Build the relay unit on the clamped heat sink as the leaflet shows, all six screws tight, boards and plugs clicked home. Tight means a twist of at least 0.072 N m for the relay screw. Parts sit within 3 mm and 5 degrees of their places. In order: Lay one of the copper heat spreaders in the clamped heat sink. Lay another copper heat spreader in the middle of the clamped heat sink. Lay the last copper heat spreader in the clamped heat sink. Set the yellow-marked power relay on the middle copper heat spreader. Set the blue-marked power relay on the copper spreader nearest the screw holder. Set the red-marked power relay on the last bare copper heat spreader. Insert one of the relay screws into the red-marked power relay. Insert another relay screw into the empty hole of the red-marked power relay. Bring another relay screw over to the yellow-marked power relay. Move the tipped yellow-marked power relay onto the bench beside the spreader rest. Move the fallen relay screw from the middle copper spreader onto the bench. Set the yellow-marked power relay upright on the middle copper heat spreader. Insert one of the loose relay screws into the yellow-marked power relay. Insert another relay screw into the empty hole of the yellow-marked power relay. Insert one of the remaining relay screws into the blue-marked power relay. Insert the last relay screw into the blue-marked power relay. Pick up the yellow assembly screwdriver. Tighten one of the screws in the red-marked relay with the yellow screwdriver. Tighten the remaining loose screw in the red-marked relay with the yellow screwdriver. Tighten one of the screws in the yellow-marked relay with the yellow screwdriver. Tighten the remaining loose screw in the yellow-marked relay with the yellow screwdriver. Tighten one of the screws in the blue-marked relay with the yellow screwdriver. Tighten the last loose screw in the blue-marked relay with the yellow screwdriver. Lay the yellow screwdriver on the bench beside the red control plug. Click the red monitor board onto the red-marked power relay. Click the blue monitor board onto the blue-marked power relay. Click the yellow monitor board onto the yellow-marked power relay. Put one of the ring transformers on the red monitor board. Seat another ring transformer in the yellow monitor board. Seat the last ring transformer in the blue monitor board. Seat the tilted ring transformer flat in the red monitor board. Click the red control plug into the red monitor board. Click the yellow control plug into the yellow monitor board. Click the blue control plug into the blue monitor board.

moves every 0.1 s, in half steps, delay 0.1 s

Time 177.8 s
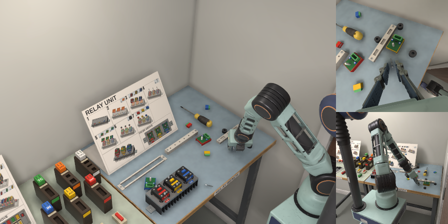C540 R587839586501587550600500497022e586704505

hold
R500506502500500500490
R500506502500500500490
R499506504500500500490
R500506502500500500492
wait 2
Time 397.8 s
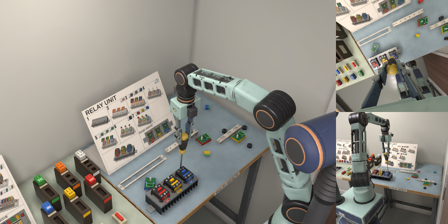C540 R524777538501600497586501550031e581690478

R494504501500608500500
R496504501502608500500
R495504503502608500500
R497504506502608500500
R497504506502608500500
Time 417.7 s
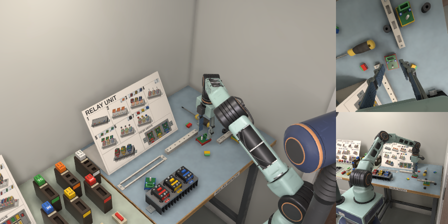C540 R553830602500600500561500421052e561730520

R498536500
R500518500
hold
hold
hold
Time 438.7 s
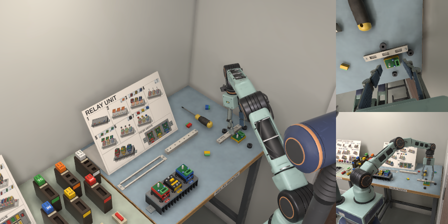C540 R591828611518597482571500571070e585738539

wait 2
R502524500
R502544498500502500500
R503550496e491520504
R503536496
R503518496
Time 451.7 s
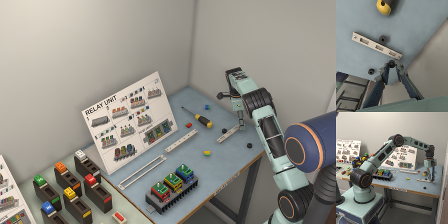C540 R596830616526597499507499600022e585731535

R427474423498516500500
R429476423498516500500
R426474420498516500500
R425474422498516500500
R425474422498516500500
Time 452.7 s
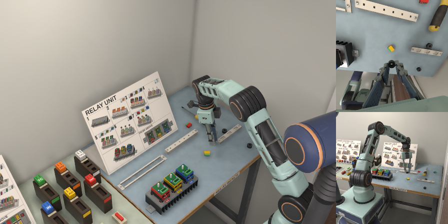C540 R558815574524597492536499593022e569709506

R429476425498516500500
R427474423498516500500
R429476425498516500500
R427474423500516502500
R427474423500516502500
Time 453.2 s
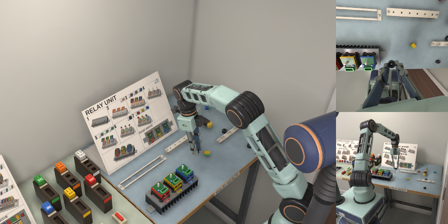C540 R538808553523596488549499587022e565705494

R427476423500516500500
R427476423498516500500e481498464
R427476423498516502500
R427478423500516502500
R427482425500516500500
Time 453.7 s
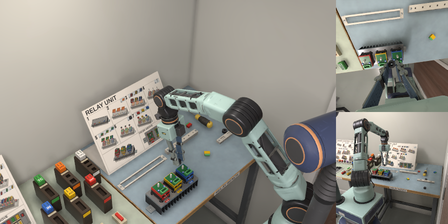C540 R519802531521597484562500579022e561703484

R432504430498514500500
R441528438498512500500
R465544461500508500500
R485546485500504502500
R498530498
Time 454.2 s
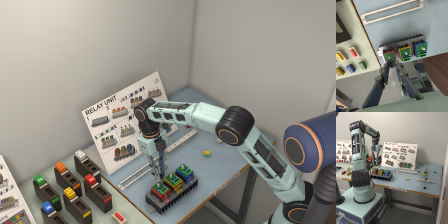C540 R503805514519596482571499571022e555707478

hold
R500500500
hold
hold
hold
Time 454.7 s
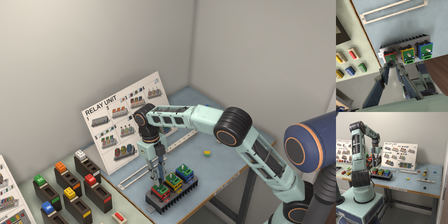C540 R502809514518597482571500570022e554708478

R500500502491500492500
R496502501483500482500
R493506505481500480500
R495508503485500485500
R500514500489500492500
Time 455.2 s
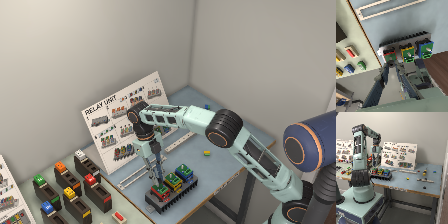C540 R501809514528592473571499570022e549716484

R500524500
R500524500
R498528500
R500520500500500500507
hold
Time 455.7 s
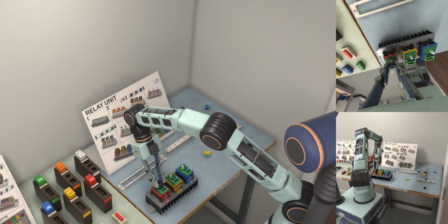C540 R501813514531590469571500570022e545721487

hold
hold
hold
R500504498502500500514
hold
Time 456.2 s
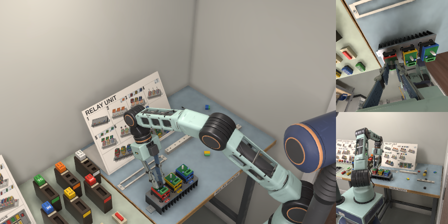C540 R501814514531590469571500570022e545721487

R500500500500500500500
hold
hold
hold
R503474505e503492493
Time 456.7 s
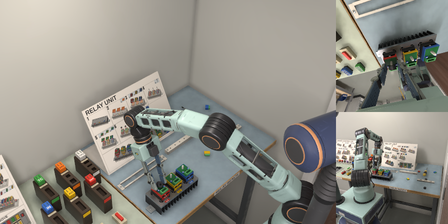C540 R501815514531590469571500570036e545721487

R509454514502500500500
R529456538503500505500
R550476567505500505500
R561494583507500507500
R565506586509500508500
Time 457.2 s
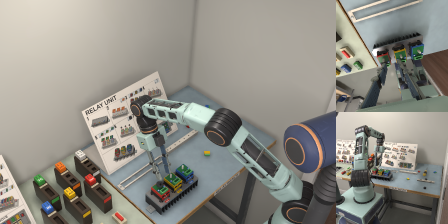C540 R507807523529591471571500570036e550716488

R565512586509500508500
R566514588509500506500
R564514588509500506500
R563514586509500508500
R566514588509500508500e521500530
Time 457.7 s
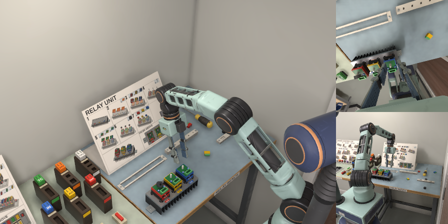C540 R524810546522595478571500570036e558712496

R565514586509500508500
R563514586509500506500
R565512586509500506500
R565514586509500508500
R565514586509500508500
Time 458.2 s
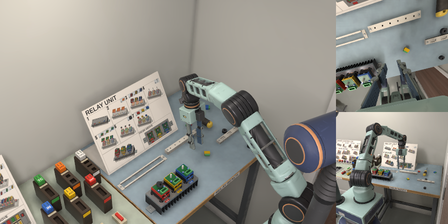C540 R542813570515598485571500570036e564713506

R565514586509500508500
R563514586509500508500
R565514586509500506500
R564514588509500506500
R564516588509500508500e534532547
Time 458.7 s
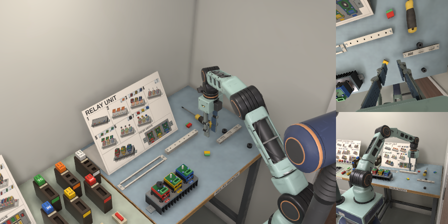C540 R559817593508599491571500570036e573718520

R565518586511500508500e536534548
R562526581509498508500e538540546
R555534574509498506500
R536544548506500503500
R514542521
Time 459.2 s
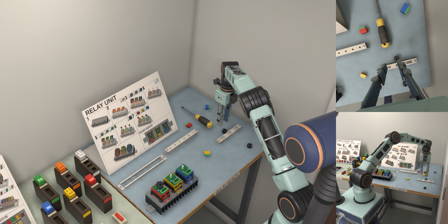C540 R576823616501600498571500570036e583729533

R503526507
R500508500502500500500
hold
hold
hold
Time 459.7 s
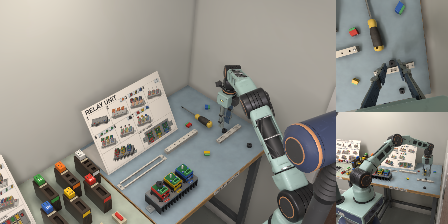C540 R578829619500600500571500570036e584732536

R503522494
R506542491
R503546493500500502500
R500534498
R500520500
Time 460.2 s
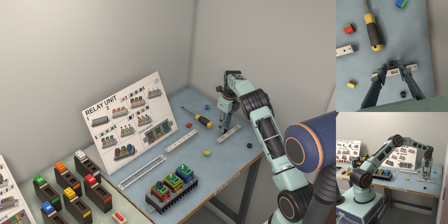C540 R579836618500600500571500570036e584734537

hold
hold
hold
R502500500500502500483
hold
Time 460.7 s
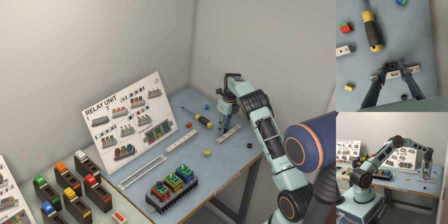C540 R579838618500600500571500570036e584735537

hold
hold
hold
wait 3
R498474498
R495448493
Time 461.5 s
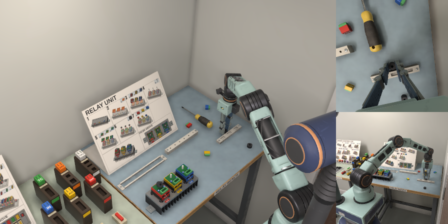C540 R579838618500600500572500570023e584735537

R482430476
R466428455
R451442436
R444460422
R439472417
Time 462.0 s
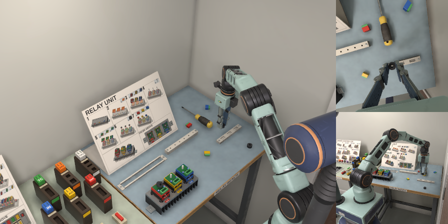C540 R572822608499600501572500570023e581721527

R439476415e470452433
R439478415
R437480414
R439480415
R437478414
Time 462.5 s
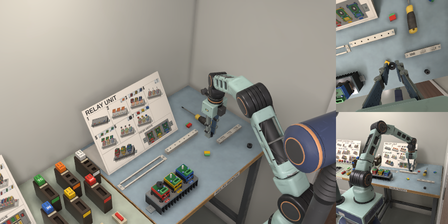C540 R556816585500600501572500570023e575707509

R437478414
R439478417
R439478415
R438478413
R439480415
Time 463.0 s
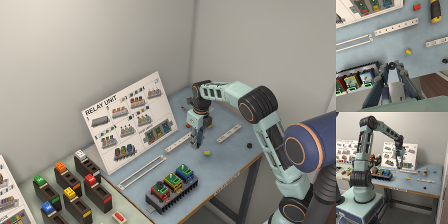C540 R539810562500600500572500570023e574698492

R437480414
R439480415e495488450
R437480414
R439490415
R442502422
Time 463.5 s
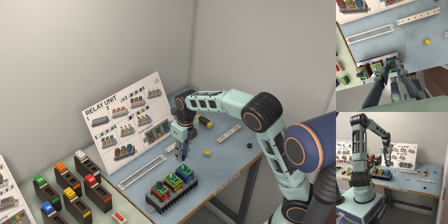C540 R523804538500600500572500570023e573694479

R462520446500498500500
R481532474
R493524493
R498510498
hold
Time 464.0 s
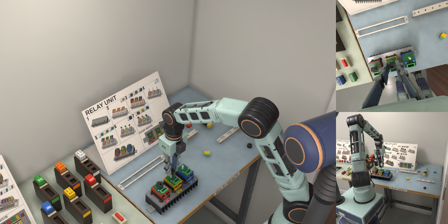C540 R514809526500600500571500570023e570695475

hold
hold
R500508502
R498516502
R498524502
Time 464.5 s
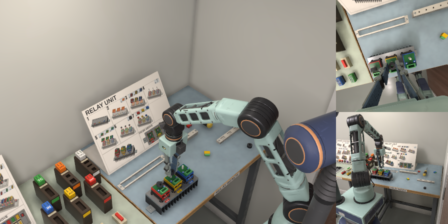C540 R514810526500600500571500570023e570695475

R500524500
R500524500
R500520500
hold
R500502500
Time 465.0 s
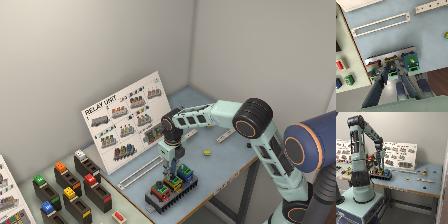C540 R514816526500600500571500570023e567697476

R500502500
hold
R500502500500500500513
hold
hold
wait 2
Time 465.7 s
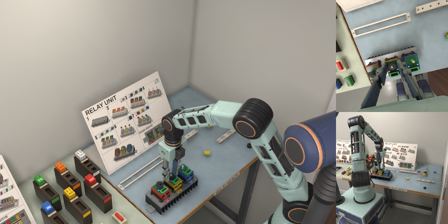C540 R514816526500600500571500570036e567697476

hold
R500474500
R506448503500504500500
R529436520500518500500
R554444539500534500500
R573472553500546500500
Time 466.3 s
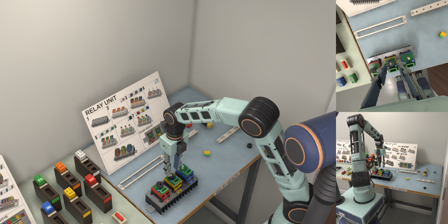C540 R516807527500600500575500566036e572694475

R586500561500554500500
R587518564500556500500
R590522562500556498500
R588522562500554498500e496508522
R590522562500556500500e491510525
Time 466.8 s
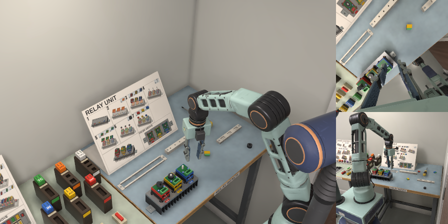C540 R538806544500600500597500523036e578692479

R588524562500556500500e492512531
R590524562500556498500
R589522564500556498500
R586522561502554500500
R588524562502554500500
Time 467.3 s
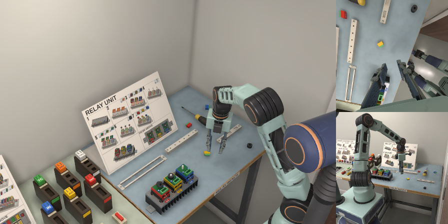C540 R562813561500600499596500471036e576696489

R588522562500554498500
R589522564500556498500
R590524562502556500500
R588522560502554500500
R586522561502554498500e502544562
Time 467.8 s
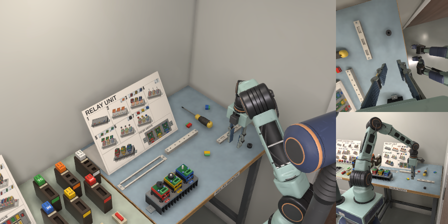C540 R586819578500600499568500427036e576704504

R586526561502554498500e505550566
R577530554500548500500
R557532540502536500500
R534534525502522498500
R513522509
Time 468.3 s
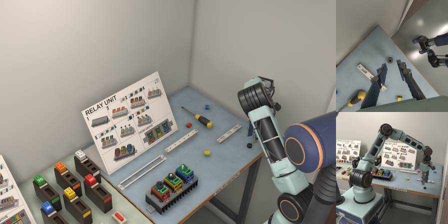C540 R607826593500600499529499404036e579716521

R502508502
hold
hold
R498500500500500500500
hold
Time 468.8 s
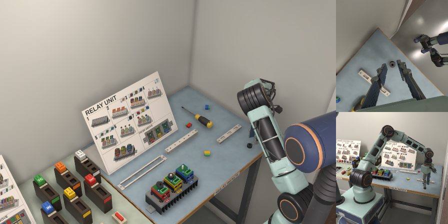C540 R608829594500600500525500403036e579718523

hold
R490520498
R484538497502500502500
R486544497
R496534499
R500520500
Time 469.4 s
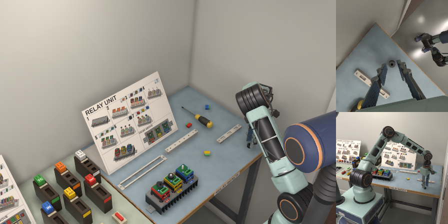C540 R606836594499600500525501403036e578720524

hold
hold
R500500500500500500483
hold
hold
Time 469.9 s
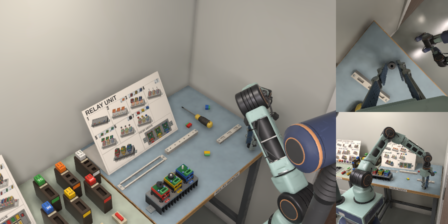C540 R606838594499600501525501403029e578721525

hold
hold
hold
R491478494500494500500
R478456486500484500500
R454452467500466500500
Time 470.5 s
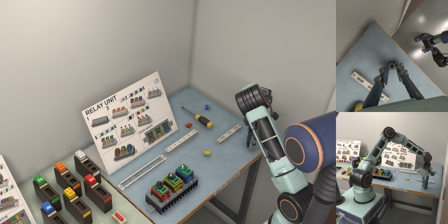C540 R605837593499600501527501404023e578720524

R428460451498448500500
R413464442498438498500e478454435
R412466440498434498500e482458433
R412470440498434500500e492460437
R412470440498434502500e499462441
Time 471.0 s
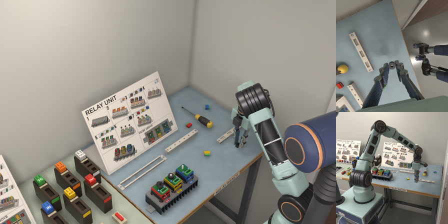C540 R587826581500600501568500426023e574707508

R414470440498436500500
R414470440498436500500
R414472440498436500500
R412472440498436502500
R414472440498436500500
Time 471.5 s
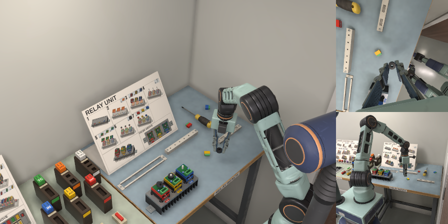C540 R563817564500600500598500480023e575698492

R414470440498436500500
R412470440498434500500
R412470440500436502500
R414474440500436502500
R419480444498440500500
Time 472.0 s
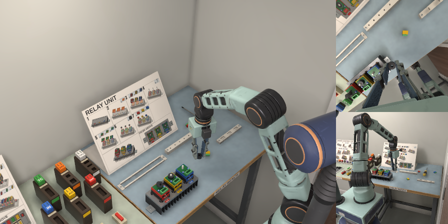C540 R540809547501600500592499540023e577693483

R437496457498454500500
R460512476500472502500
R483512491500486502500
R496504497
hold
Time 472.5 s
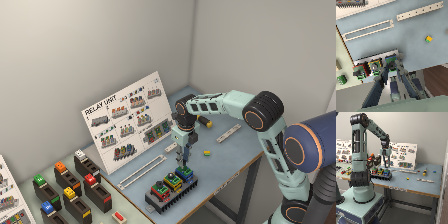C540 R526809538501600500571499570023e574694480

hold
hold
R500508500e491504496
R498518500
R498524500
R500526500
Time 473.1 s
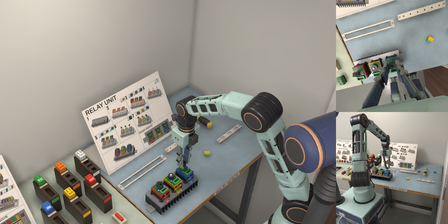C540 R526810538500600500571500570023e573695480

R500522500
R500518500
R500512500
hold
hold
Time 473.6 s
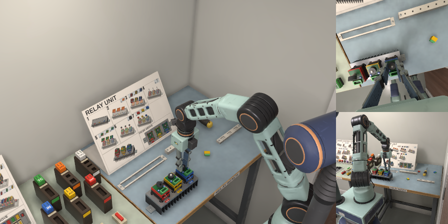C540 R526815538500600500571500570023e571696481

R500502500500500500513
hold
hold
hold
hold
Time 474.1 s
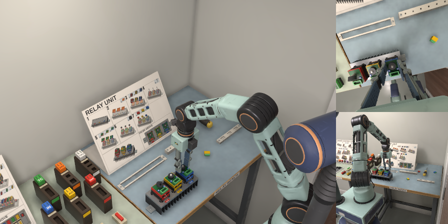C540 R526816537500600500571500570036e571696482

hold
R500474500
R497448495
R483430474505500505500
R467432449512498511500
R455454428517496516500
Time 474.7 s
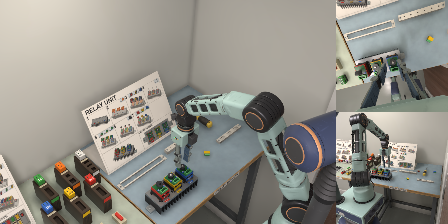C540 R524806535498600501571500570036e576693478

R445478416519496520500
R441496413519496520500
R443506416519496520500
R457518441513496515500
R472526466506498509500
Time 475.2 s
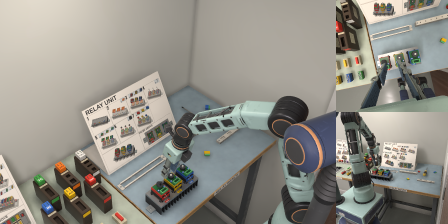C540 R510801514481597518569499573036e588686465

R486518489
hold
R502500500500500500500
hold
hold
